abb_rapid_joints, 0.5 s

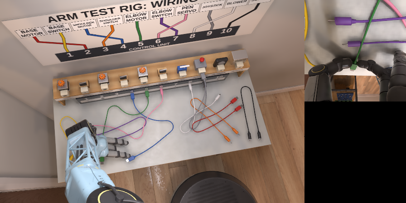R joints -63 76 -27 80 49 48 106, 518 521 8, -21 -5 -98, -3 -100 6, 12, tips 0 -20 157, 30 114 166, 0 15 159, -30 111 168. Torso joints 766. Base. Camera 362 338 1157, 28 -8 -96, -27 -96 0
MoveAbsJ [-63.4,76.3,-26.9,79.8,48.7,48.1,106.0], vmax, fine, tool0;
g_MoveTo 11.9;
Set_thumb [0.0,-20.1,157.2];
Set_index [30.3,113.6,166.2];
Set_middle [0.0,15.1,158.6];
Set_ring [-30.3,111.2,167.5];
Set_torso [765.8];
Set_base [0.0,0.0,0.0];

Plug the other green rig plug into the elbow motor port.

MoveAbsJ [-64.1,74.2,-27.9,81.6,49.3,48.9,105.3], vmax, fine, tool0;
g_MoveTo 0.0;
Set_thumb [0.0,-16.0,154.1];
Set_index [30.3,99.5,175.0];
Set_middle [0.0,9.0,155.5];
Set_ring [-30.3,96.8,175.1];
